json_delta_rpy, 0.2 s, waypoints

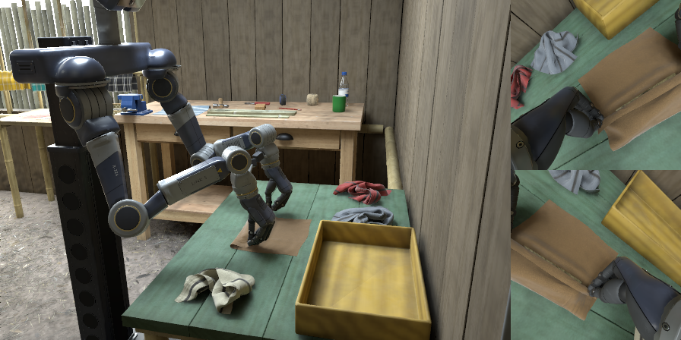R 469 -89 31, -37 7 -93, 93 2 -36, 0, tips 13 43 125, 21 49 125, 3 51 126, -13 47 122, -28 49 109. L 473 118 32, -36 -7 -93, -93 3 36, 0, tips 15 -43 123, 22 -49 125, 5 -45 125, -12 -47 122, -28 -49 109. Base. Camera 776 -1149 580, -26 92 -30, 97 26 -2

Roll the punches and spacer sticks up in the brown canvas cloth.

{"right": {"position": {"x": 4.7, "y": 0.2, "z": -2.1}, "rotation": {"roll": -0.1, "pitch": -1.2, "yaw": 0.0}, "thumb": {"thumb_x": 3.1, "thumb_y": 20.4, "thumb_z": -7.3}, "index": {"index_x": -1.2, "index_y": -11.5, "index_z": -4.8}, "middle": {"middle_x": 1.4, "middle_y": -7.3, "middle_z": -3.6}, "ring": {"ring_x": 0.0, "ring_y": -0.1, "ring_z": 0.0}, "little": {"little_x": 0.7, "little_y": 0.0, "little_z": -0.1}}, "left": {"position": {"x": 4.3, "y": 0.1, "z": -2.4}, "rotation": {"roll": 0.1, "pitch": -0.8, "yaw": 0.3}, "thumb": {"thumb_x": 2.8, "thumb_y": -14.5, "thumb_z": -6.0}, "index": {"index_x": -1.6, "index_y": 10.1, "index_z": -4.1}, "middle": {"middle_x": 0.1, "middle_y": 3.2, "middle_z": -1.7}, "ring": {"ring_x": 0.0, "ring_y": -0.8, "ring_z": -0.1}, "little": {"little_x": 0.1, "little_y": 0.0, "little_z": 0.0}}, "base": {"forward": -0.1, "left": -0.1, "turn_left": 0.0}}
